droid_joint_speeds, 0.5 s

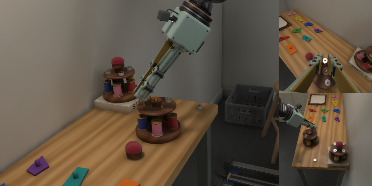R joints 33 51 104 -132 18 -30, 794 -597 147, 36 -51 -78, -82 -58 0, 18. Torso joints 160. Camera 1490 -179 487, -78 -48 -39, -49 87 -9

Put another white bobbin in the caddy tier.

[0.02, 0.00, -0.10, 0.65, -0.17, -0.67, 0.94, 0.000]
